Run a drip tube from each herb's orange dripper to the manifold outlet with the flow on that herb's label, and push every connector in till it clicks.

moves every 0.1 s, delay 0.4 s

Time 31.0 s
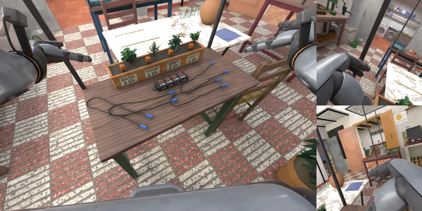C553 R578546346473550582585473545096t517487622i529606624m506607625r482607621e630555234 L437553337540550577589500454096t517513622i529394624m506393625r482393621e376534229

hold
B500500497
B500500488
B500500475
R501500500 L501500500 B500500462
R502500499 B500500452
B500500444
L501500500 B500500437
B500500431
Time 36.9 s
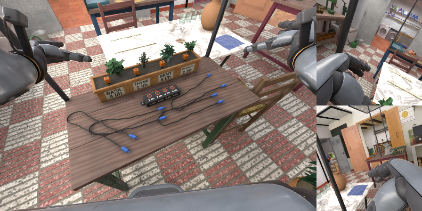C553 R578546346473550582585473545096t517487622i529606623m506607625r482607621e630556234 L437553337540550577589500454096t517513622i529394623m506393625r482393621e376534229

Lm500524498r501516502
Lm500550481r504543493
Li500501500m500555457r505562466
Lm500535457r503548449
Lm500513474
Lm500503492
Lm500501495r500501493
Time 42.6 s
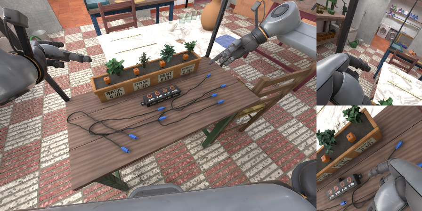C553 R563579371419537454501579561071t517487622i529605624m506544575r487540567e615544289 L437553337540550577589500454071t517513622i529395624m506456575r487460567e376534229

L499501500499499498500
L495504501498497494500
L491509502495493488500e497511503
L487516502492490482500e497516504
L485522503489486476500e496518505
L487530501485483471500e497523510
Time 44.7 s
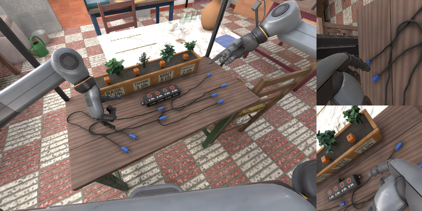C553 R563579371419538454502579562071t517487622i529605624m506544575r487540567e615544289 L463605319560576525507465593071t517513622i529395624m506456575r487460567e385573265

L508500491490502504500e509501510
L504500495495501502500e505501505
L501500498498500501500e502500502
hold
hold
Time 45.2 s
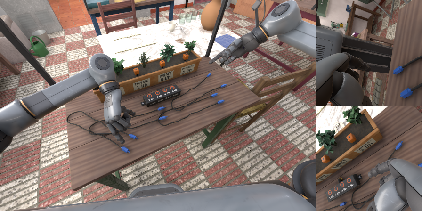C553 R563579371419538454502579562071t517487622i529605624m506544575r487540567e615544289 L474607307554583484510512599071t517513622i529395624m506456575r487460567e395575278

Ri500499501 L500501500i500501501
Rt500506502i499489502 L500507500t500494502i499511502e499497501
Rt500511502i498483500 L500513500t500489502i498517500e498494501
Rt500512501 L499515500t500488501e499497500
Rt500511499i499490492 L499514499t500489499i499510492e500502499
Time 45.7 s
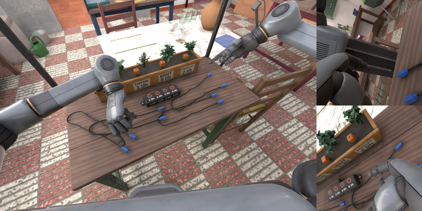C553 R563579371419538454502579562071t517487622i529605624m506544575r487540567e615544289 L476607305552583480511517598071t517513622i529395624m506456575r487460567e396575280

Rt500510494i499490486 L500509499t500490494i499510486
Rt500512487i499490486 Lt500488487i499510486
Rt500512486i499490492 Lt500488486i499510492
Rt500510489i499490497 Lt500490489i499510497
Rt500510495i499495500 Lt500490495i499505500
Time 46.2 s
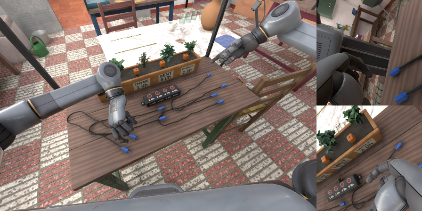C553 R563579371419538454502579562046t517502623i527584620m506544575r487540567e615544289 L475613305552583480511517598046t517498623i527416620m506456575r487460567e396574280

Rt500510498i499495499 Lt500490498i499505499
Rt500504500i500497500 Lt500496500i500503500
Rt500501500 Lt500499500
Rt500501500 Lt500499500
Rt500502500 Lt500498500
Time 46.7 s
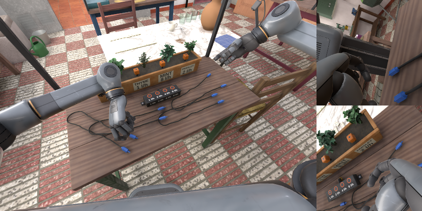C553 R563579371419538454502579562021t517520608i526570609m506544575r487540567e615544289 L475614305552583480511517598021t517480608i526430609m506456575r487460567e396575280

Rt501502499i500496499m500500499 L499502500501501500500t501498499i500504499m500500499r500500499
Rt500501500i500499500 L498506501502504501500t500499500i500501500r500500499
Rt500501500i500501500 L496512502505506502500t500499500i500499500r500501500
L494518503508509503500r500500501
Ri500501500m500500501 L493520502508510504500i500499500m500500501
L496519501506507503500
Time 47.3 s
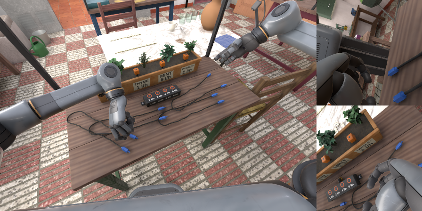C553 R563579371419538454502579562013t518525607i526566609m506544575r487540567e615544289 L475614305551583480512516598013t518475607i526434609m506456575r487460567e396575280

L498515500503504501500
L500511499
L501506499
hold
hold
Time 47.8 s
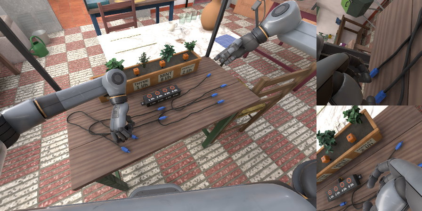C553 R563579371419538454502579562013t518526608i526567609m506544575r487540567e615544289 L472624306544588483525506597013t518474608i526433609m506456575r487460567e397574282

L500500500
L501501500
L502503499
L502504499
L502504499
L503503499
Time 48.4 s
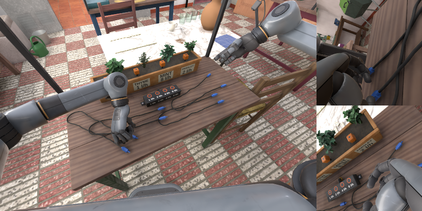C553 R563579371419538454502579562013t518526608i526567609m506544575r487540567e615544289 L473627306544588483526506596013t518474608i526433609m506456575r487460567e398575282

L503503498
L503504498
L503504498
L503503499
L503503499
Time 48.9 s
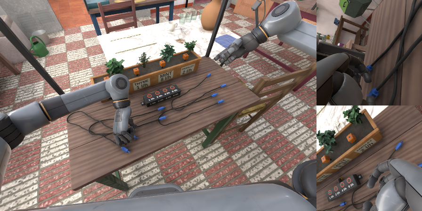C553 R563579371419538454502579562013t518526608i526567609m506544575r487540567e615544289 L474629306544588483526506596013t518474608i526433609m506456575r487460567e399576282

L502504499
L502504499
L500500500
hold
hold
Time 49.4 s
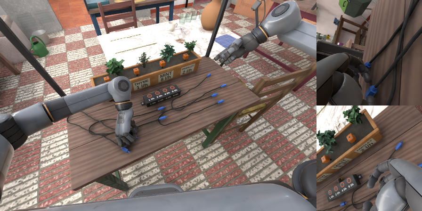C553 R563579371419538454502579562013t518526608i526567609m506544575r487540567e615544289 L476631305544588482526506596013t518474608i526433609m506456575r487460567e400578282

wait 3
Li500500501
L498500500500498501500
L497500500499496501500
L497501500498495501500
L498501500497494501500i500499500
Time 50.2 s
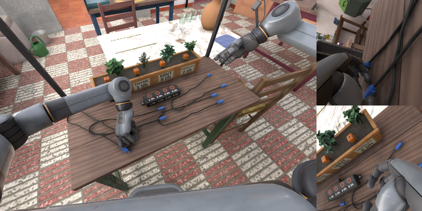C553 R563579371419538454502579562013t518526608i526567609m506544575r487540567e615544289 L476631305544588483526506596013t518474608i526433609m506456575r487460567e400578282

L499501500497494502500
L500502500497494502500
L500503500497494501500
L500503500497495501500
L500503500498497501500
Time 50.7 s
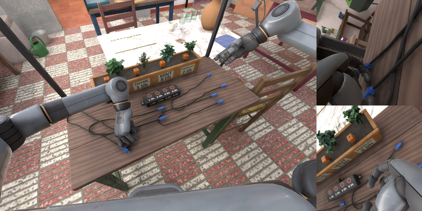C553 R563579371419538454502579562013t518526608i526567609m506544575r487540567e615544289 L475631305544588483517510598013t517474608i526433609m506456575r487460567e399578281

Lt502501501
L499503499
hold
Lt502498501i500503500
Lt502496501i500505500
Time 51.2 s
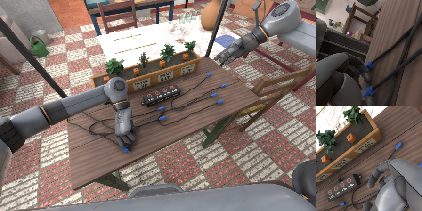C553 R563579371419538454502579562013t518526608i526567609m506544575r487540567e615544289 L475631306543589483509514599013t516474607i526433609m506456575r487460567e398579280

hold
Li500505500
L500503499i499505500
Lt501498500i499505500
Lt501498500i499505500
Lt501499500i500502500
Lt502499499i500502499m500500499r500500499
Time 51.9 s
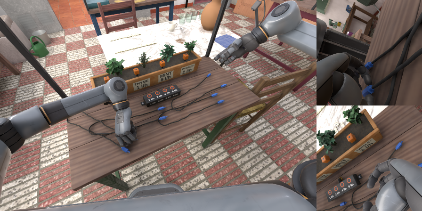C553 R563579371419538454502579562013t518526608i526567609m506544575r487540567e615544289 L474631306543589483509514599007t516471607i525438609m506456575r487460567e398579280

Lt502495498i500505497m500500497r500500497
Lt502492497i499507496
Lm500500497r500500497
Lt502491498i499508497m500500497r500500497
Lm500500497r500500497
Lm500500497r500500497
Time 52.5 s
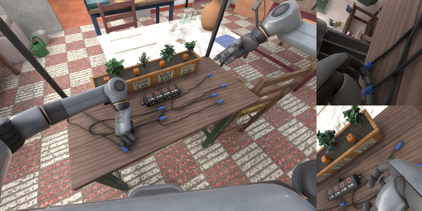C553 R563579371419538454502579562013t518526608i526567609m506544575r487540567e615544289 L475631305543589483509514599004t516469606i525443608m506456573r487460565e398579280

Lt502492497m500500497r500500497
hold
Lm500500497r500499497
hold
L500500499m500500497
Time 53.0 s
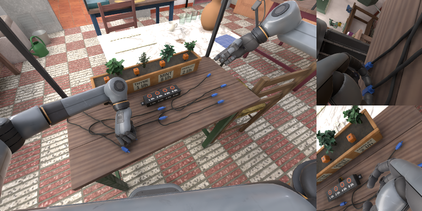C553 R563579371419538454502579562013t518526608i526567609m506544575r487540567e615544289 L474631305543589483509514599002t516468607i525443608m506456569r487460561e398579280

L500497499r500499499
L501490500501500500500
L501482502502501500500t502495498i500505497m500499499r500499499
L501478504504504501500t502497499i500503498
L502477506507506503500
L502481508510509504500
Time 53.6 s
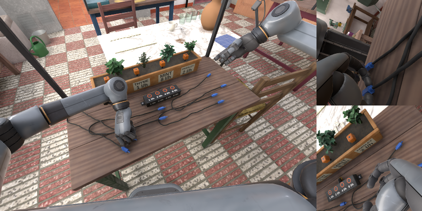C553 R563579371419538454502579562013t518526608i526567609m506544575r487540567e615544289 L475630305543589483509514599002t516468607i525443609m506456564r487458557e398579280

L503484509512511505500m500500501
L503485510513511506500e507475516
L503485511513512506500e507472516
L503486511513512506500e508475514
L503487511513512506500e508471513
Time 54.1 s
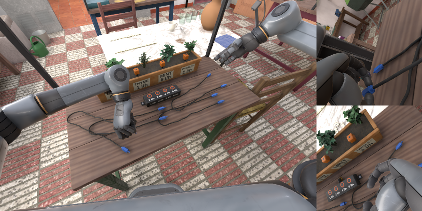C553 R563579371419538454502579562013t518526608i526567609m506544575r487540567e615544289 L475619309537592491520502598004t517469607i525443609m506455563r486457556e398572284

L503488512514512506500e510474512
L504490513514512506500e510481510
L504493515513511506500
L505495516513511506500e512483509
L505496516513512506500e511477509
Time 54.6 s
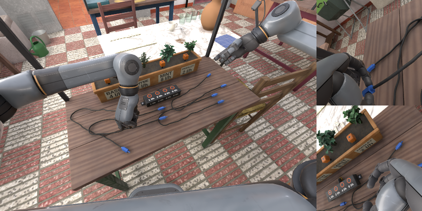C553 R563579371419538454502579562013t518526608i526567609m506544575r487540567e615544289 L476612315525596508542482589004t517469607i525443609m506455564r486457556e403558292

L504497517514512506500t500496498r500500501e511478507
L504497517514512505500t500496499
L505496517513512505500
L504497517513511506500
L504497517514511506500
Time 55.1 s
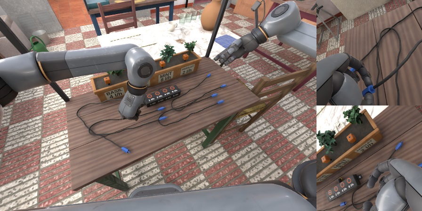C553 R563579371419538454502579562013t518526608i526567609m506544575r487540567e615544289 L479609325518594528563468570004t517469607i525443609m506455564r486457556e409547297

L505496517514512506500
L505497517513512506500
L504498516513512506500
L504501515514512505500
L504504515514512505500
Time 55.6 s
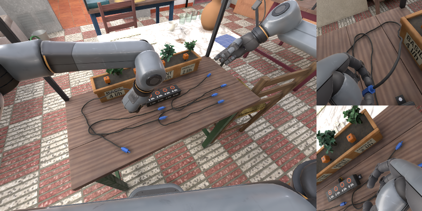C553 R563578371419538454502579562013t518526608i526567609m506544575r487540567e615544289 L481606335516587548581461545004t516469607i525443609m506455564r486457557e414541300

L504508514513511506500
L505510514513511506500t501495498i500505498r500500499
L505512513514512506500t501494497i500506497m500500499
L504511511513511505500t501493497
L503510510511509504500t501492497i500507496
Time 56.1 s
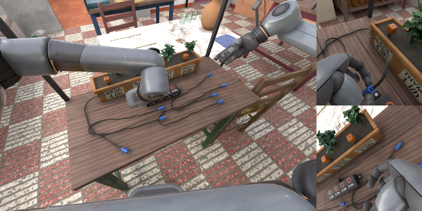C553 R563578371419538454502579562013t518526608i526567609m506544575r487540567e615544289 L483607345519574564592463515004t516469607i525443609m506455564r486457557e418537302

L502507508508507503500t501494498i500506497
L502504505505505502500t501497499i500504498
L500502502i500503498
hold
Lm500500501
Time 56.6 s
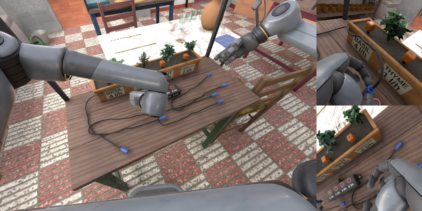C553 R563578371419538454502579562013t518526608i526567609m506544575r487540567e615544289 L486612352526560575596473489003t516468607i525443609m506455563r486457556e423538304

Lr500500501
L501500500
L502501503497500501500
L504502507494500503500
L507505513491500504500
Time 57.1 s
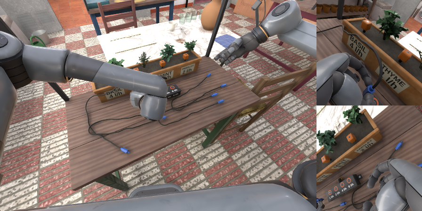C553 R563578371419538454502579562013t518526608i526567609m506544575r487540567e615544289 L486613353528558576595474485003t516469607i525443609m506455564r486457556e424538304

L509507516488500504500
L507507514489500504500
L505506510492501503500t500495498i499505498r500500499
L502506505496500502500t500496499i500504499m500500499
L500505500t500497499
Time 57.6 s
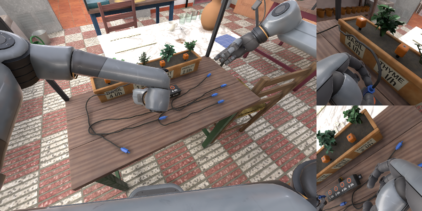C553 R563578371419538454502579562013t518526608i526567609m506544575r487540567e615544289 L488615357525567570597477488003t516469607i525443609m506455564r486457557e426539305

L499505499500500500500
L500505499r500500501
L500504499m500500501
Lt501496498i500504497
L500503499t501495498i500505497
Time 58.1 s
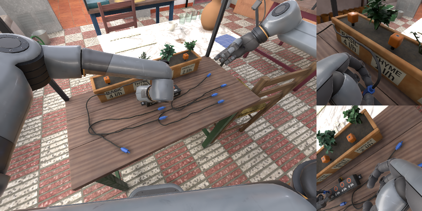C553 R563578371419538454502579562013t518526608i526567609m506544575r487540567e615544289 L490618360522575562597480490003t516469607i525443609m506455564r486457556e430541306

Lt501493498m500500499r500500499
Li499506497
Lt500492497i499507496
Lt500489496i499509495
L500502499497500501500t502484493i499514491m500500501
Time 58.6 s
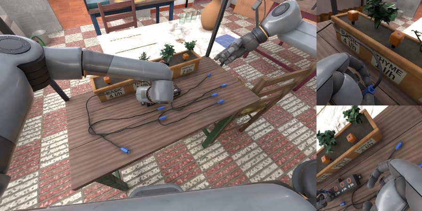C553 R563579371419538454502579562013t518526608i526567609m506544575r487540567e615544289 L490619360522575562597479490003t517469607i525444608m506455564r486457557e430542306

L499503498495500502500t502483493i499515491
L499504497494501502500t503482492i499516490
L499504496492501503500m500500499
L498506494491500503500m500500499
L497507494492500503500
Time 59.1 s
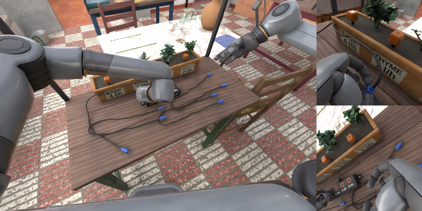C553 R563579371419538454502579562013t518526608i526567609m506544575r487540567e615544289 L490619360521577560598480491002t516468607i525444608m506455564r486457556e430542306

L497509494493500503500
L498509495494500502500
L498512496
L498514498498500501500
L499515499
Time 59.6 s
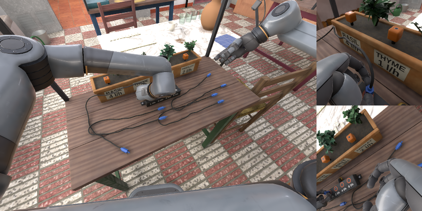C553 R563579371419538454502579562013t518526608i526567609m506544575r487540567e615544289 L489620359518585550598483493003t516468607i525444609m506455563r486457556e431542306

L499513500
hold
hold
hold
L499504499
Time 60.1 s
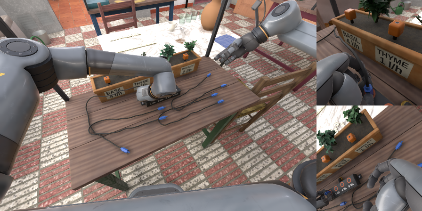C553 R563578371419538454502579562013t518526608i526567609m506544575r487540567e615544290 L489623359517587547599484494003t516468607i525444608m506455563r486457556e432544307

L499498500
L499497500
hold
hold
L499499500
Lt504486494i499513492
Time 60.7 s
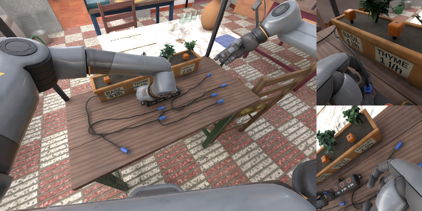C553 R563579371419538454502579562013t518526608i526567609m506544575r487540567e615544289 L489622358517587546599484494002t516468607i525444609m506455563r486457556e432543307

Lt501495498i499505497
Lt500501500i500499500
Lt500502500
Lt500502500i500497500
Lt500502500i500497500
Lt501505500i501493500m500500502r500501502
Lt502508500i501491500m500501505r500501505
Lt502505500m500500506r500501505
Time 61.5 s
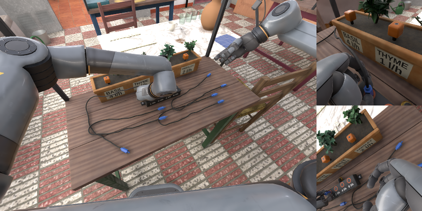C553 R563578371419538454502579562013t518526608i526567609m506544575r487540567e615544289 L489622359516587546599485494004t515470608i525443609m506455563r486457556e432543307

Lt501500500m500500506r500501506
Li500499500m500500506r500501505
L500499499m500501505r500501504
L499498498
L498496495r500500501
